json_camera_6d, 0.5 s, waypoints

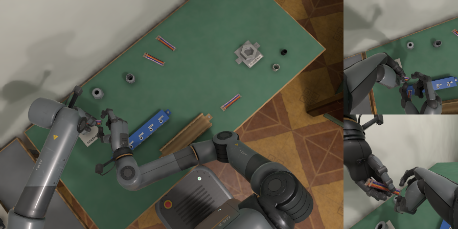R -242 25 898, -72 -33 61, 35 -93 -9, 16, tips 17 24 108, 26 69 109, 6 44 75, -13 40 67. L -266 24 874, 57 38 73, 66 31 -68, 0, tips 16 -43 123, 24 -54 124, 6 -56 125, -13 -49 121. Camera 1057, -1 -18 -98
{"right": {"position": [-0.242, 0.025, 0.898], "rotation": [-0.602, -0.153, -0.784, 0.355, -0.930, -0.091], "gripper": 0.016, "thumb": [0.017, 0.024, 0.108], "index": [0.026, 0.069, 0.109], "middle": [0.006, 0.044, 0.075], "ring": [-0.013, 0.040, 0.067]}, "left": {"position": [-0.266, 0.024, 0.874], "rotation": [0.483, -0.872, 0.077, 0.663, 0.307, -0.683], "gripper": 0.000, "thumb": [0.016, -0.043, 0.123], "index": [0.024, -0.054, 0.124], "middle": [0.006, -0.056, 0.125], "ring": [-0.013, -0.049, 0.121]}}

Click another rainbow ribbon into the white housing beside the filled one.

{"right": {"position": [-0.237, 0.028, 0.894], "rotation": [-0.606, -0.149, -0.782, 0.352, -0.931, -0.096], "gripper": 0.015, "thumb": [0.017, 0.023, 0.108], "index": [0.026, 0.069, 0.109], "middle": [0.006, 0.044, 0.075], "ring": [-0.013, 0.040, 0.066]}, "left": {"position": [-0.266, 0.024, 0.874], "rotation": [0.483, -0.872, 0.077, 0.663, 0.307, -0.683], "gripper": 0.000, "thumb": [0.023, -0.075, 0.105], "index": [0.022, -0.034, 0.115], "middle": [0.006, -0.042, 0.118], "ring": [-0.012, -0.050, 0.121]}}
